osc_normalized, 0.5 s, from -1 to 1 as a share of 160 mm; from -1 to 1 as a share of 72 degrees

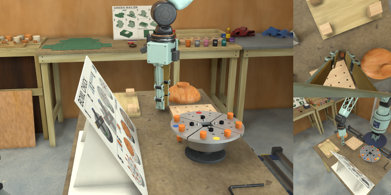R 915 0 37, 0 0 -100, -50 -87 0, 32. Base. Camera 1117 1251 507, -11 -94 -34, -99 11 -1

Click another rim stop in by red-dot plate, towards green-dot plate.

[-0.004, 0.008, 0.035, 0.000, 0.000, 0.000, 1.00, 0.000, 0.000, 0.000]
